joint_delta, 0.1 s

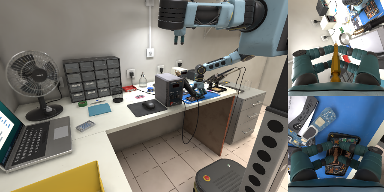R joints 46 5 -84 59 50 -71 -133, 436 0 749, 0 0 -100, -98 -21 0, 12, tips 19 -14 108, 19 14 108, -19 12 108, -19 -12 108. L joints 82 84 -70 135 -94 56 -164, 460 200 1170, 55 -42 -72, -57 43 -70, 4, tips 19 10 109, 19 -11 109, -19 -5 108, -19 6 107. Torso joints 787. Base. Camera -335 847 1214, 83 -41 -39, -45 -89 -2

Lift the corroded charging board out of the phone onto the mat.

R501506501512500496504503t500499501i500502502m500500500r500500500 L500500500500500501500496t500495496i500508493m500506496r500495496 B500500500
